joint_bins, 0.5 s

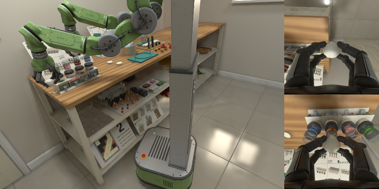R joints -37 16 51 46 119 129 95, 560 83 1047, 27 -10 -96, 34 94 0, 23, tips 20 -18 146, 18 21 146, -18 21 146, -18 -21 146. L joints 28 -19 70 60 55 -122 -92, 503 361 991, 28 -10 -96, 33 94 0, 25, tips 19 21 145, 18 -21 145, -18 -21 145, -18 21 145. Torso joints 810. Base. Camera -243 852 1333, 36 -77 -53, -92 -37 -9

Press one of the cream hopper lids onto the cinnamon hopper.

127 128 124 128 129 125 131 18 128 128 128 129 128 129 129 127 128 129 128 128 128 128 128 128 128 128 128 22 128 128 128 128 128 128 128 128 128 128 128 129 128 128 128 128
